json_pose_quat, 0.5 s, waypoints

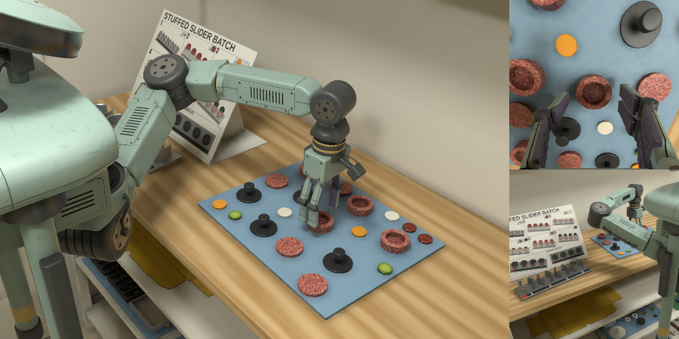R 657 -149 54, 0 0 -100, -99 -10 0, 72. Base. Camera -61 -776 757, 54 64 -54, 77 -64 2
{"arm": {"position": [0.657, -0.149, 0.054], "rotation": [0.001, -0.743, 0.669, 0.001], "gripper": 0.072}, "base": [0.000, 0.000, 0.000]}

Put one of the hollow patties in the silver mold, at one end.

{"arm": {"position": [0.658, -0.149, 0.038], "rotation": [0.000, -0.743, 0.669, -0.001]}}
